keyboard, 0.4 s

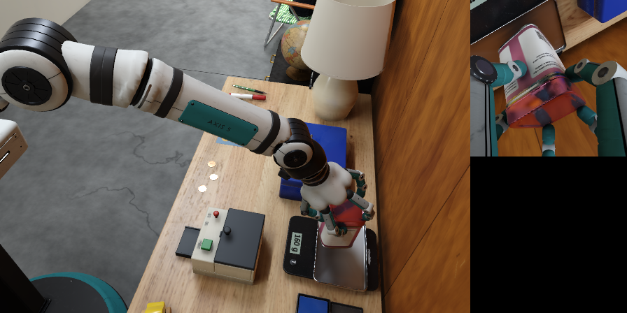R 240 659 492, 56 83 5, 83 -56 -3, 83, tips 0 -54 146, 43 -15 146, 27 38 146, -28 38 146, -42 -15 146. Camera 832, 0 71 70, 100 0 0

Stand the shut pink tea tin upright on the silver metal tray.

> d15 f25 s9 x15 index -1 0 -1 middle 2 0 1 ring -1 1 1 little 1 -1 0
